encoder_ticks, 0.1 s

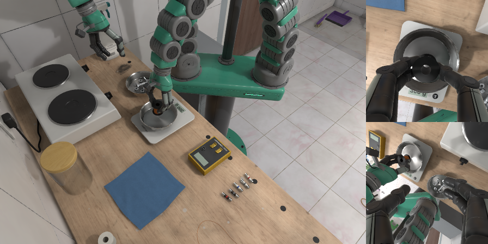R joints 66 0 -10 22 34 36 44, 344 -428 271, 9 33 -94, -25 -90 -34, 60, tips 0 -39 145, 12 38 147, -12 38 147. L joints -46 8 -10 22 16 17 105, 418 -269 98, 22 -14 -97, -54 -84 0, 21, tips 0 20 145, 12 -18 147, -12 -18 147. Camera 1032 -94 796, -62 -8 -78, -12 99 0
2797,2048,1932,2293,2437,2459,2546,60,0,-39,145,12,38,147,-12,38,147,1528,2136,1933,2303,2229,2247,3243,21,0,20,145,12,-18,147,-12,-18,147

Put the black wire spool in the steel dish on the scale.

2797,2048,1932,2293,2437,2459,2546,60,0,-39,145,12,38,147,-12,38,147,1521,2140,1932,2311,2235,2233,3241,6,0,5,140,12,-6,143,-12,-6,143
